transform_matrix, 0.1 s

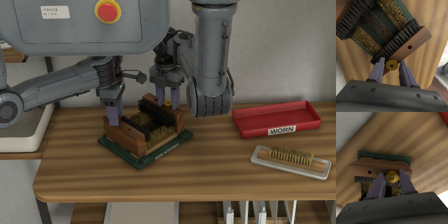R 388 -105 115, -1 0 -100, -42 -91 0, 39. L 309 46 115, -1 0 -100, -99 12 1, 39. Base. Camera -925 -237 985, 82 8 -57, 7 -100 -5
right matrix: 0.906 -0.423 -0.006 0.388 -0.423 -0.906 0.003 -0.105 -0.007 -0.001 -1.000 0.115; gripper: 0.039
left matrix: -0.123 -0.992 -0.006 0.309 -0.992 0.123 0.000 0.046 0.001 0.006 -1.000 0.115; gripper: 0.039
base: 0.000 0.000 0.000

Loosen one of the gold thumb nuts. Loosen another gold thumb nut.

right matrix: 0.608 -0.794 0.003 0.388 -0.794 -0.608 0.001 -0.105 0.001 -0.003 -1.000 0.115
left matrix: -0.560 -0.829 -0.005 0.310 -0.829 0.560 0.002 0.046 0.001 0.006 -1.000 0.115
